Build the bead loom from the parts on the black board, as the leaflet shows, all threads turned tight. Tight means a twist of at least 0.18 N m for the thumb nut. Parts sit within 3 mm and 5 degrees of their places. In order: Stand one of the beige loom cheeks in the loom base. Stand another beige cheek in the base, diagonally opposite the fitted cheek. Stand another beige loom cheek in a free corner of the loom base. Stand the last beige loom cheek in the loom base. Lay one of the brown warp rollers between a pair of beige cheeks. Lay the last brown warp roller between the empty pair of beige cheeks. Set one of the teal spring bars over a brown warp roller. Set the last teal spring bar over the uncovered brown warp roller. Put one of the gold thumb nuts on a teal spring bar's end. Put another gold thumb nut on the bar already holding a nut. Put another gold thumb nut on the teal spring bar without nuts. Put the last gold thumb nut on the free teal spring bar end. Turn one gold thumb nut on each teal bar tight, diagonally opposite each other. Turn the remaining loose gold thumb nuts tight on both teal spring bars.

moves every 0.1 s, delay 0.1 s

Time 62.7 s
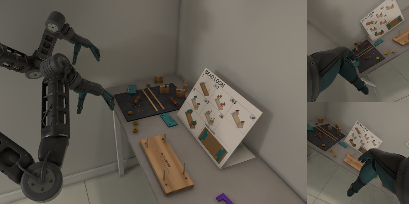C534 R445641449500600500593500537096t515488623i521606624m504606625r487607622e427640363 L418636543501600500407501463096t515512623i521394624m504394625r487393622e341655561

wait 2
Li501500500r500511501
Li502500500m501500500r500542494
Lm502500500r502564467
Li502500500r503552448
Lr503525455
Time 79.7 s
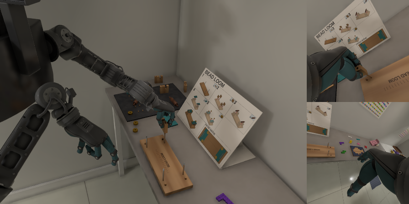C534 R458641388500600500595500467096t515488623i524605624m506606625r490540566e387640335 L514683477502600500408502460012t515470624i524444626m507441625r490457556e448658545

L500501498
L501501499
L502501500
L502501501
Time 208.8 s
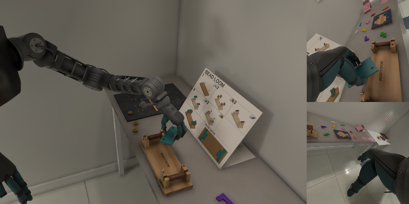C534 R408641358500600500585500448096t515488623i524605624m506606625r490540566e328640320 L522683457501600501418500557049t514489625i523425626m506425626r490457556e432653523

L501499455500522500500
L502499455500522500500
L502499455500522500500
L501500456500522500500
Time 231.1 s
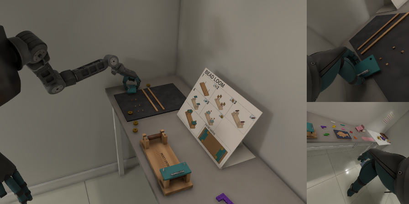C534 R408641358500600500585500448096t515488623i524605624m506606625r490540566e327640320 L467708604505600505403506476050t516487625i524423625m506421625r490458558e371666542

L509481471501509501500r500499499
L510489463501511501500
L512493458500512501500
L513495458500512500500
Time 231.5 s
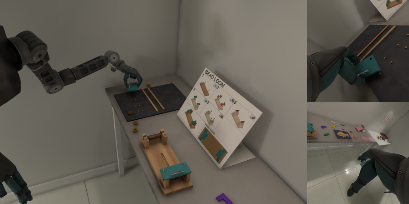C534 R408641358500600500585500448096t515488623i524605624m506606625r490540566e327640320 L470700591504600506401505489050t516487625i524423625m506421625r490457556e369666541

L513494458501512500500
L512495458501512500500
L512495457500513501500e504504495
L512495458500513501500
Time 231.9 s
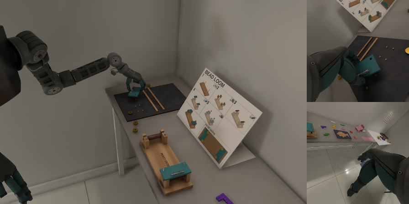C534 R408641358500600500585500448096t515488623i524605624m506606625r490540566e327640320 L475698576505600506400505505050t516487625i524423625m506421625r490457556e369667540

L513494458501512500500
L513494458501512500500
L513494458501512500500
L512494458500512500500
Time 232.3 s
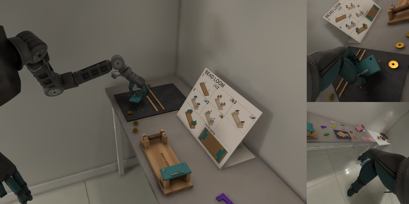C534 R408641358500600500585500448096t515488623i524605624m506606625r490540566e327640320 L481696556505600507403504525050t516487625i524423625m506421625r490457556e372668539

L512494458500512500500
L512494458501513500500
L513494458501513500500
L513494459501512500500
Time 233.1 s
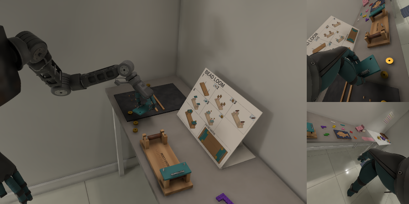C534 R408641358500600500585500448096t515488623i524605624m506606625r490540566e327640320 L491691522508599507417503555050t516487625i524423625m506421625r490457556e383668539

L513494459501512500500
L512494458501513499500
L512495458500513499500
L512494458500512499500
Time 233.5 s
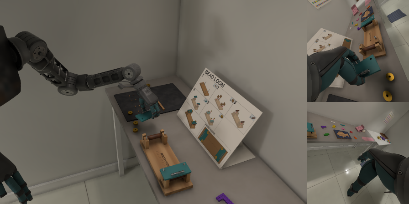C534 R408641358500600500585500448096t515488623i524605624m506606625r490540566e327640320 L497689503511599508430502571050t516487625i524423625m506421625r490457556e396667538

L512494458501512500500e527498488
L512494459501512500500
L512495462500511499500
L510495467500510499500
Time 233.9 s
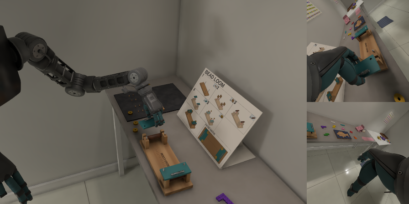C534 R408641358500600500585500448096t515488623i524605624m506606625r490540566e327640320 L502687487512599507441501581050t516487625i524423625m506421625r490457556e404666534

L507498475500507500500
L504502485500504500500
L502505493500502500500
L500504497
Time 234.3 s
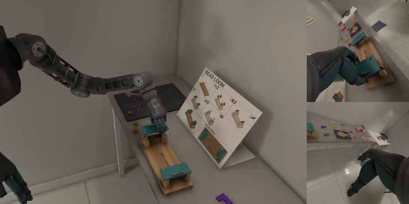C534 R408641358500600500585500448096t515488623i524605624m506606625r490540566e327640320 L506686477513599506450501587050t516487625i524423625m506421625r490457556e412665530

L500502498
Lt499486498m500508498
hold
hold
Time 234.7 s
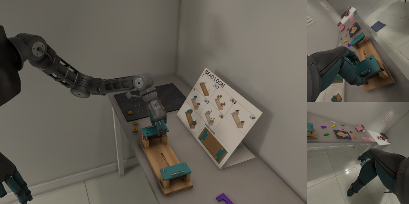C534 R408641358500600500585500448096t515488623i524605624m506606625r490540566e327640320 L506687475513599506451501587050t515487624i524423625m506421625r490457556e412665529

L499503501499501499500
L499506501499501498500
L498506501499501498500
L499503501
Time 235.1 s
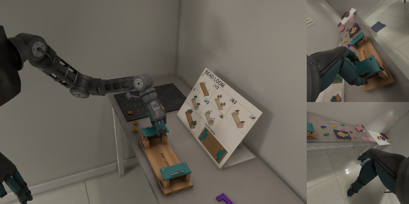C534 R408641358500600500585500448096t515488623i524605624m506606625r490540566e327640320 L505688476514599505452503588050t515487624i524424625m506421625r490457556e411665530

hold
hold
L500500500
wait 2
L500501500499499500500
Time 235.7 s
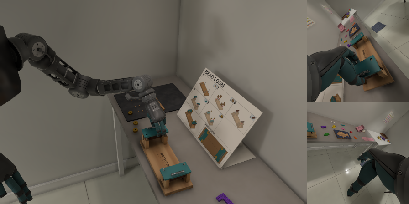C534 R408641358500600500585500448096t515488623i524605624m506606625r490540566e327640320 L505689476515599505452503588050t515487624i524424625m506421625r490457556e410666530

Lt501486498i499506499
L500501500499499500500
L501501500
hold
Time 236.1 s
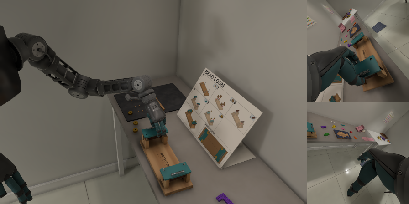C534 R408641358500600500585500448096t515488623i524605624m506606625r490540566e327640320 L505690476515599504451504587050t515487624i524424625m506421625r490457556e409666530

L499501500
hold
L499501500
L500501499
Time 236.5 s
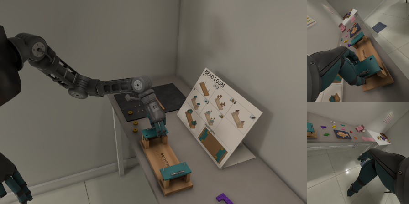C534 R408641358500600500585500448096t515488623i524605624m506606625r490540566e327640320 L505690476515599503451505587050t515488624i524424625m506421625r490457556e409666530

L501502499
hold
L501501500
hold
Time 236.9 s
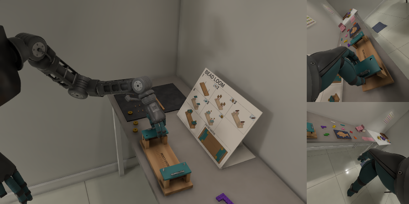C534 R408641358500600500585500448096t515488623i524605624m506606625r490540566e327640320 L505691476515599503451505587050t515488624i524424625m506421625r490457556e409666530

L500501500
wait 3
L499500500500500501500
L499501501
L500502501
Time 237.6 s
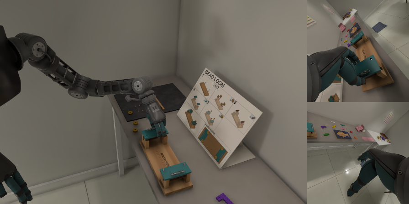C534 R408641358500600500585500448096t515488623i524605624m506606625r490540566e327640320 L505691476515599503451504587050t515488624i524424625m506421625r490457556e409666530

L500503500
L500504500
L500505500
L500504500
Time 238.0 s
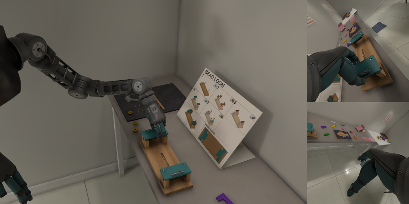C534 R408641358500600500585500448096t515488623i524605624m506606625r490540566e327640320 L505692476515599503451504587050t515488624i524424625m506421625r490457556e408667529

L500503500
L500503500
L500503500
L500502500
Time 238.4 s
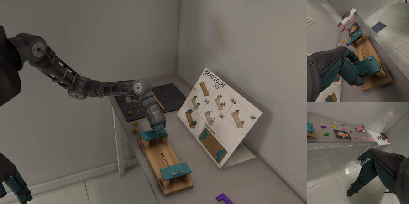C534 R408641358500600500585500448096t515488623i524605624m506606625r490540566e327640320 L505694476515599503451504587050t515488624i524424625m506421625r490457556e408667529

L500501500
L500501500
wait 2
Lt501493500i500503500m500504499
Lt501500500i500501500m500501500
Lt500502500i500498500m500498500
Lt500504500i500496500m500496500
Lt500508500i500488500m500491500r500501502
Lt500507500r500501505
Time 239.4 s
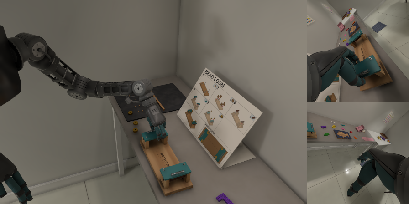C534 R408641358500600500585500448096t515488623i524605624m506606625r490540566e327640320 L505695476514599503451504587056t515491624i524421625m507418625r490457556e408667529

Lt500503500i500493500r500501505
Lr500501505
Lr500501505
Lt500499500r500501504
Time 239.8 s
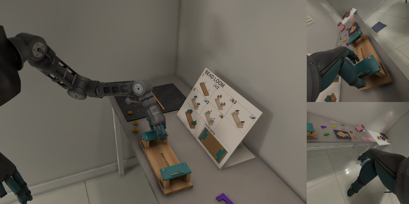C534 R408641358500600500585500448096t515488623i524605624m506606625r490540566e327640320 L505695476514599503451504587069t515496624i524412625m507412625r490458561e408667529

Lr500501503
L500499500
L500492500
L500480500
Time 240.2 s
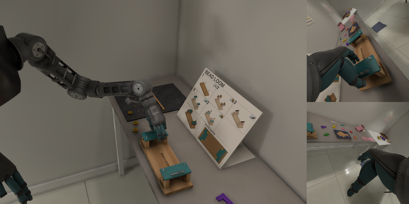C534 R408641358500600500585500448096t515488623i524605624m506606625r490540566e327640320 L505695476514599503451504587068t515495624i524412625m507412625r490460566e408667529

L498468503500501501500
L492459510500502502500e507493508
L483463520500503503500
L473479531499504505500
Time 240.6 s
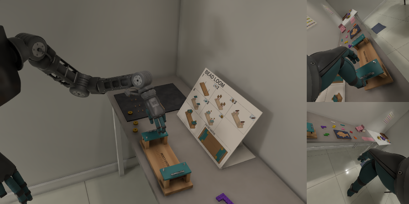C534 R408641358500600500585500448096t515488623i524605624m506606625r490540566e327640320 L504683478513599503452504588068t515495624i524412625m507412625r490460566e410665531

L466493539499505506500
L464499542499506507500
L466507539499506507500
L469518535499505506500
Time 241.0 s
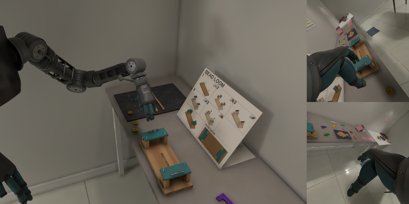C534 R408641358500600500585500448096t515488623i524605624m506606625r490540566e327640320 L490677492506600501458502591068t515495624i524412625m507412625r490460566e402663540

L477532526499504505500
L488543513e480508495
L497542503
L500531499
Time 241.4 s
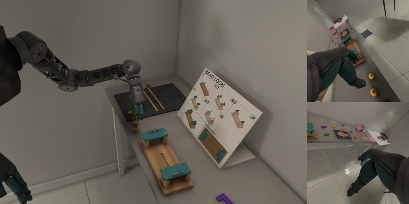C534 R408642358500600500585500448096t515488623i524605624m506606625r490540566e327640320 L480689503500600500463500593068t515495624i524412625m507412625r490460566e391665542

L500518500
L500510501
L501505500
L501503500
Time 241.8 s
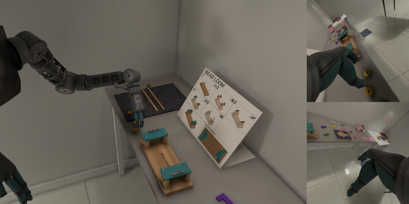C534 R408641358500600500585500448096t515488623i524605624m506606625r490540566e327640320 L480698503500600500463500593068t515495624i524412625m507412625r490460566e388667540

L500501500
hold
hold
hold
L497509499t500487500i500512500m500512500
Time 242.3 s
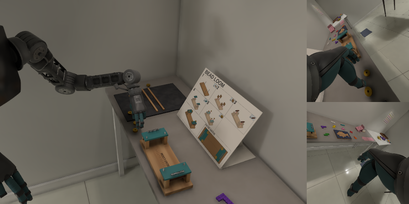C534 R408641358500600500585500448096t515488623i524605624m506606625r490540566e327640320 L480699503500600500463500593068t515495624i524412625m507412625r490460566e388667540

L495517498
L494521497t500494500i500507500m500508500
L497520498t500496500i500501500
L499518499i500502500m500502500
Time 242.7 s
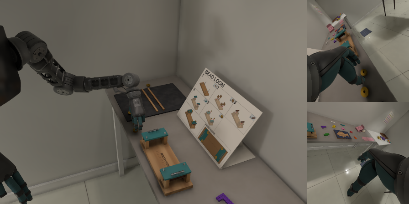C534 R408641358500600500585500448096t515488623i524605624m506606625r490540566e327640320 L479706502500600500463500593048t515485624i524422625m506422625r490460566e386668539

L500515500t500498500m500502500
L500508500t500493499i500505499m500505499r500500498
L500503500t500498500i500501500m500501500r500500501
Lt500493500i500503500m500503500r500500499
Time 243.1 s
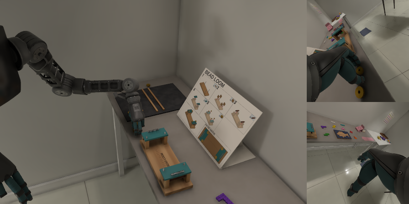C534 R408641358500600500585500448096t515488623i524605624m506606625r490540566e327640320 L479711502500600500463500593043t515482624i524425625m506424625r490460565e385668538

Lt500502501i500499501m500499501r500500501
Lt500496500i500504500m500504500
Lt500496500i500505500m500505500
hold
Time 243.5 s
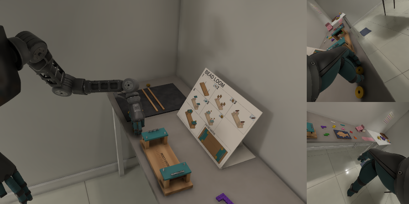C534 R408641358500600500585500448096t515488623i524605624m506606625r490540566e327640320 L479711502500600500463500593038t515479625i524426626m506426625r490460566e385669538

Lt500496500i500505500m500505500
Lt500496500i500505500m500504500
Lt500496500i500505500m500504500
Lt500496500i500505500m500505500
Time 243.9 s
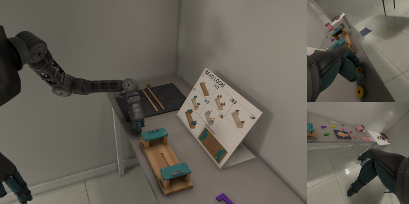C534 R408641358500600500585500448096t515488623i524605624m506606625r490540566e327640320 L479711502500600500463500593025t515473624i524433625m506433625r490460566e385669538

Lt499500500i500501500
Lt500501500m500505500
Lt500496499i499502500m500501500
Lt501490498i499505499m500501499r500500498
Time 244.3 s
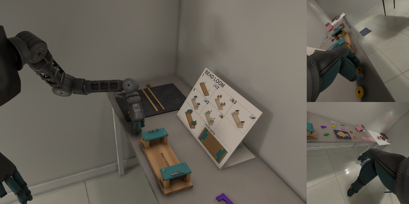C534 R408641358500600500585500448096t515488623i524605624m506606625r490540566e327640320 L479711502500600500463500593022t515473625i524435626m506437626r490460566e385668538

Lr500500497
Lm500503499
Li500505499r500500497
Lr500500497
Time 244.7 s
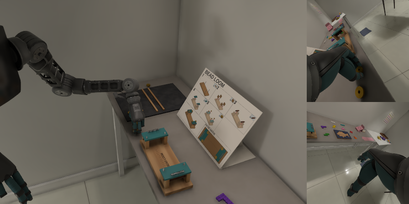C534 R408641358500600500585500448096t515488623i524605624m506606625r490540566e327640320 L479711502500600500463500593020t515471625i524436626m507436625r490460563e385668538

hold
Lr500500497
L500498500
L499487498i499505498r500499498
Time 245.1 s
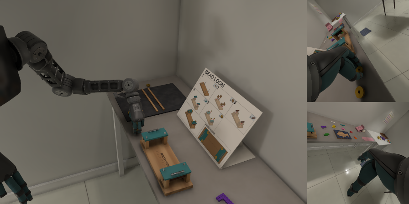C534 R408641358500600500585500448096t515488623i524605624m506606625r490540566e327640320 L479711502500600500463500593020t515471625i524436626m507437625r490460559e385668538

L499475493500498500500t501491497m499504498
L496472477500492500500r500499499
L492476460500486500500t501491498r500499499e491510485
L488482448500483500500t501490498r500499498e488514477
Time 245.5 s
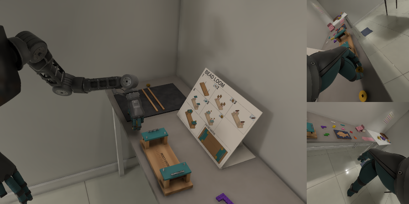C534 R408642358500600500585500448096t515488623i524605624m506606625r490540566e327640320 L478701496500600500456500590019t515471624i524436625m506437625r490459558e384670536

L488485445500481500500t501489498i499506499e490515474
L490487445499481500500r500499499e493515471
L493487445499481499500e497514467
L501487445499481499500e506513462
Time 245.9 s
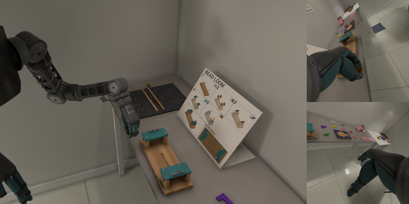C534 R408642358499600500585500448096t515488623i524605624m506606625r490540566e327640320 L473696476500600500437500577019t515471625i524436626m506437625r490458556e381674528

L510487447499481500500e516512457
L522487451500482500500e531506464
L532488456500484499500e541500471
L539489460500485499500e542496467
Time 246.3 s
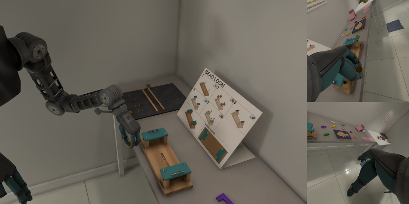C534 R408641358499600500585500448096t515488623i524605624m506606625r490540566e327640320 L479690452500600499417501555019t515471625i524436626m506437625r490457556e392679509

L540490461500485499500e544492467
L540490461500485500500e544488469
L541491463500486499500e541485467
L541490464500486499500e541480470
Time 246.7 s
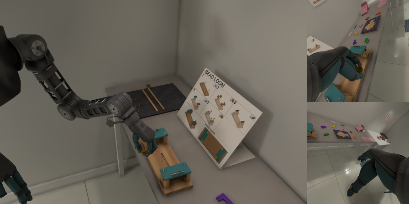C534 R408641358500600500585500448096t515488623i524605624m506606625r490540566e327640320 L493686437501600499408501538019t515471625i524436626m506437625r490457556e406676499

L537491465499487499500e536479471
L527496475499490499500e525484479
L514502485500494500500e514490489
L506505494i498507498e509494499
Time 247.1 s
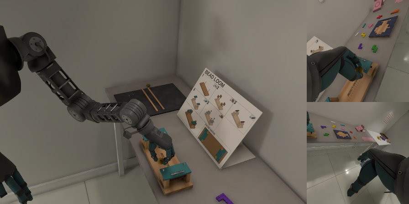C534 R408641358500600500585500448096t515488623i524605624m506606625r490540566e327640320 L509683423501600499402502520019t515470625i524436626m506437625r490457556e422667486

L504503498500499499500e506496503
L502501499e503498503
L501500499e502499501
hold
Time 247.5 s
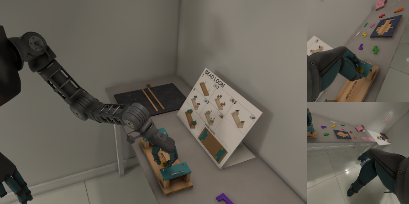C534 R408641358500600500585500448096t515488623i524605624m506606625r490540566e327640320 L511684422502600499402502518019t515471625i523436626m506437625r490457556e424666487

hold
hold
L500504500499500500500
L499508499
L499508499
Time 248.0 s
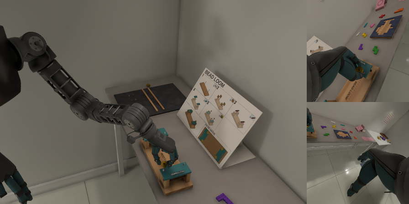C534 R408641358500600500585500448096t515488623i524605624m506606625r490540566e327640320 L511685422502600499402502519019t515471625i523436626m506437625r490457556e424666487

L500506499
L500505500
L500504500
L500504500
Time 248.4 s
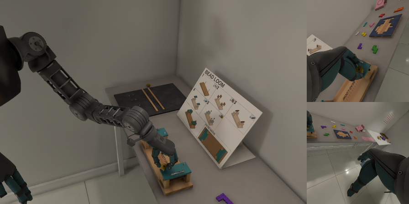C534 R408641358500600500585500448096t515488623i524605624m506606625r490540566e327640320 L511688421502600498402502519019t515471625i523436626m506437625r490457556e423667487

L500504500
L500504500
L500505500
hold
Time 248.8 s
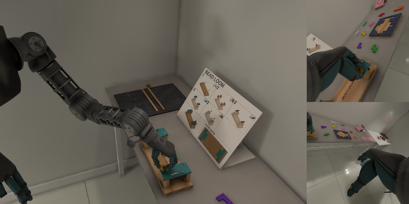C534 R408641358500600500585500448096t515488623i524605624m506606625r490540566e327640320 L511689421502600498402502519019t515471625i523436626m506437625r490457556e422667488

L500502500
hold
L500501500
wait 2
Lt500495499i500503499m500502500
Lt500499500i500501500m500501500
Lt500502500i500498500m500498500
Lt500504500i500496500m500495500
Lt500510500i500489500m500488500r500501502
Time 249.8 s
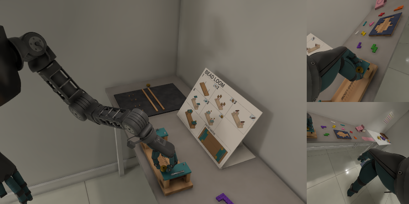C534 R408641358500600500585500448096t515488623i524605624m506606625r490540566e327640320 L511690421502600498402502519024t515473625i524435626m506435625r490457556e422667488

Lt500510499i500489499r500501505
Lt500507500i500492500r500503506
Lt500502500i500498500r500502506
Lm501500500r500501505
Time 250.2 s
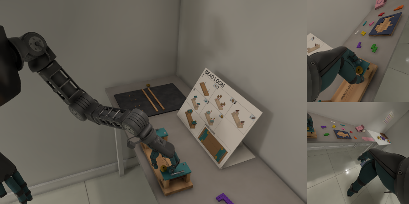C534 R408641358500600500585500448096t515488623i524605624m506606625r490540566e327640320 L511690421502600498402502519043t515482625i524424625m506425625r490460561e422667488

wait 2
Lr500500501
hold
L500499500
L500493500
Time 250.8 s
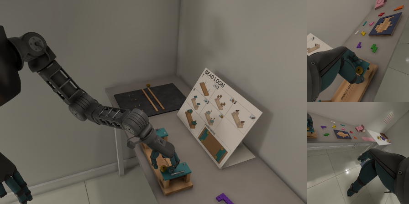C534 R408641358500600500585500448096t515488623i524605624m506606625r490540566e327640320 L511690421502600498402502519042t515482625i524425626m507425625r490460566e422667488

L499481501
L492476509500503501500
L481480523500507501500
L471491535500510501500
